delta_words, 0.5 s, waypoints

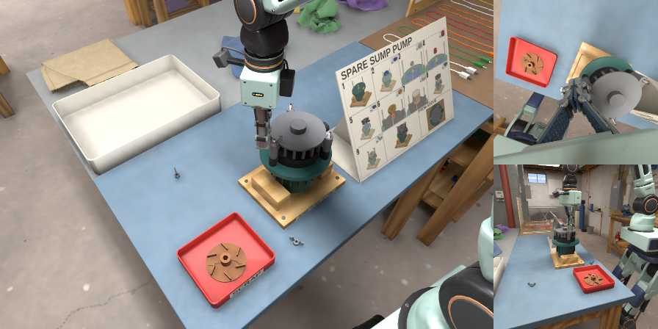R 20 495 484, 0 100 0, 23 0 97, 0. Base. Camera 724, -2 76 65, 100 3 0

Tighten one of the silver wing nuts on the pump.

R right 24 up 18 away 17 tipaway 0 open 34 B500500500
